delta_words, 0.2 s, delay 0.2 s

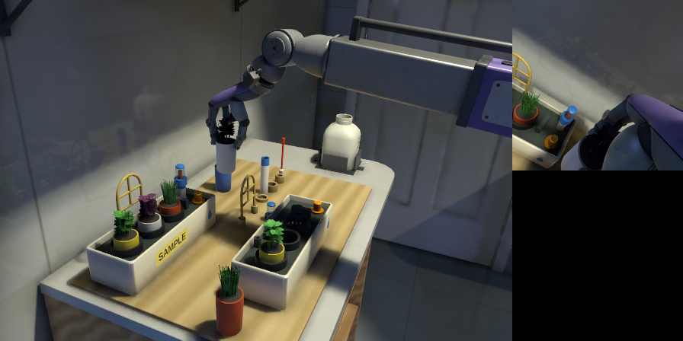R -57 312 852, -5 100 -6, -86 -1 51, 36, tips 15 17 122, 24 68 123, 6 69 122, -8 28 66, -17 31 57. Camera 519, 1 41 91, 100 -3 0

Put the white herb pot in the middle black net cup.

R right 60 down 2 near 83 ccw 8 close 15t502516497i499492498m500494499r499500498l500500500
